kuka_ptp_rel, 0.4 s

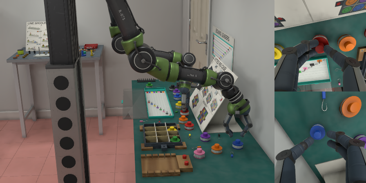R joints -5 15 63 -19 -41 -151, 607 -200 67, -1 0 -100, -97 25 1, 28, tips 0 -23 145, 12 22 147, -12 22 146. L joints -1 2 76 38 -91 71, 442 148 52, 0 0 -100, -28 -96 0, 11, tips 0 15 146, 12 -12 147, -12 -13 147. Torso joints 814. Base. Camera 173 -1568 721, 2 95 -32, 100 -3 -3

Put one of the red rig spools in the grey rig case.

R: PTP_REL {A1 0.03, A2 0.49, A3 -0.77, A4 -0.07, A5 0.23, A6 0.08}
R: GRIP(28.0)
L: PTP_REL {A1 -11.30, A2 -2.65, A3 7.40, A4 -0.02, A5 -4.10, A6 2.37}
L: GRIP(0.0)
L: SET_thumb({thumb_x 0.0, thumb_y -3.6, thumb_z -1.9})
L: SET_index({index_x 0.0, index_y 4.5, index_z -1.1})
L: SET_middle({middle_x 0.0, middle_y 3.7, middle_z -1.5})
